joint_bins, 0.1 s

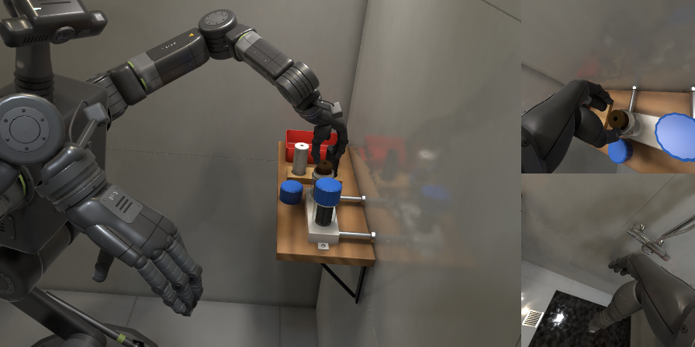R joints 129 77 -76 119 -87 98 -138, 401 -340 275, 0 0 -100, 100 0 0, 96, tips 15 -12 123, 21 106 124, 4 106 125, -13 107 122, -28 104 102. L joints 129 40 -116 93 76 -88 98, 586 278 149, 0 0 -100, -66 -75 0, 45, tips 15 -19 124, 24 -79 125, 6 -79 125, -10 -40 65, -21 -39 59. Torso joints 192. Base. Camera 592 -729 688, -14 85 -52, 98 19 6

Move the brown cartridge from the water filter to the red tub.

128 128 128 128 128 128 128 255 128 128 128 128 128 128 128 128 128 128 128 128 128 128 128 126 128 127 130 126 129 130 130 128 127 128 128 129 128 128 128 128 128 128 128 128 128 128 128 128 128 128
